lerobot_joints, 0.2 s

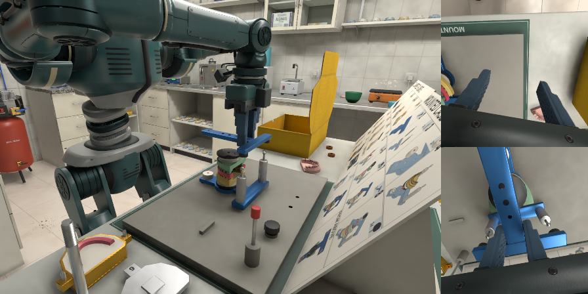R joints 97 14 -96 87 -82 86 -107, 463 -2 153, 0 0 -100, 1 100 0, 25. L joints 106 52 -105 124 -84 82 -125, 370 187 146, 0 0 -100, 26 96 0, 67. Torso joints 466. Base. Camera 696 -471 317, -51 79 -33, 84 54 2
{"right_j1.pos": 97.4, "right_j2.pos": 13.6, "right_j3.pos": -96.1, "right_j4.pos": 86.6, "right_j5.pos": -82.4, "right_j6.pos": 86.0, "right_j7.pos": -107.0, "right_grip.pos": 23, "left_j1.pos": 105.5, "left_j2.pos": 51.9, "left_j3.pos": -105.0, "left_j4.pos": 123.9, "left_j5.pos": -83.6, "left_j6.pos": 82.3, "left_j7.pos": -125.0, "left_grip.pos": 61, "t1.pos": 465.8, "forward.pos": 0.0, "left.pos": 0.0, "turn_left.pos": 0.0}

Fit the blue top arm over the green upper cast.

{"right_j1.pos": 97.4, "right_j2.pos": 13.6, "right_j3.pos": -96.1, "right_j4.pos": 86.7, "right_j5.pos": -82.4, "right_j6.pos": 86.0, "right_j7.pos": -107.0, "right_grip.pos": 0, "left_j1.pos": 105.5, "left_j2.pos": 51.9, "left_j3.pos": -105.0, "left_j4.pos": 123.9, "left_j5.pos": -83.6, "left_j6.pos": 82.3, "left_j7.pos": -125.0, "left_grip.pos": 61, "t1.pos": 465.9, "forward.pos": -0.2, "left.pos": 0.1, "turn_left.pos": 0.0}
